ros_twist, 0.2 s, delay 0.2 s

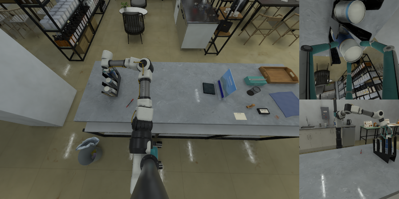R 444 -849 1211, 37 -33 -87, 90 -10 42, 72, tips 0 -42 199, 37 21 199, -38 22 200. Base. Head -89 63. Camera -26 -77 2038, 1 -45 -89, -100 -2 0

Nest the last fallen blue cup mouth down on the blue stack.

twist: {linear: {x: -0.022, y: 0.046, z: 0.158}, angular: {x: 0.00, y: 0.00, z: 0.00}}
gripper: {position: 0.079}
thumb: {thumb_x: 0.000, thumb_y: -0.032, thumb_z: 0.000}
index: {index_x: 0.023, index_y: 0.013, index_z: 0.000}
middle: {middle_x: -0.023, middle_y: 0.015, middle_z: -0.002}
cmd_vel: {linear: {x: 0.000, y: 0.000}, angular: {z: 0.00}}
head: {pan: 0.00, tilt: 0.00}
